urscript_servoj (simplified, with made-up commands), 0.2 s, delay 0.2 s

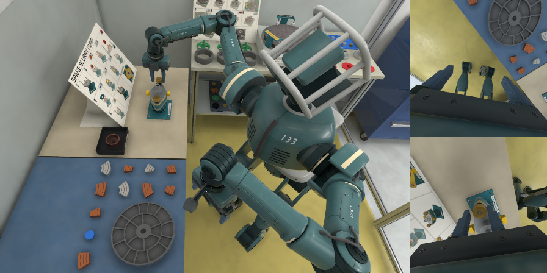R joints 57 125 -62 109 -73 86 -58, 205 -576 142, -1 0 -100, -72 70 1, 38. L joints 111 23 -83 95 -69 103 -104, 413 56 247, 0 0 -100, 0 -100 0, 110. Torso joints 298. Base. Camera 627 235 889, -42 -45 -79, -79 61 8
right: servoj([1.0026, 2.1794, -1.0737, 1.8943, -1.2687, 1.4938, -1.0165])
right: rq_move(167)
left: servoj([1.9409, 0.4045, -1.4513, 1.6592, -1.1999, 1.7941, -1.8223])
left: rq_move(0)
set_torso([0.298])
set_base([0.000, 0.000, 0.0000])

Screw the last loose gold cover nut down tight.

right: servoj([1.0779, 2.1575, -1.0955, 1.8944, -1.3031, 1.5432, -1.7549])
right: rq_move(255)
left: servoj([1.9412, 0.4035, -1.4514, 1.6562, -1.1998, 1.7952, -1.8241])
set_base([0.000, 0.000, -0.0003])
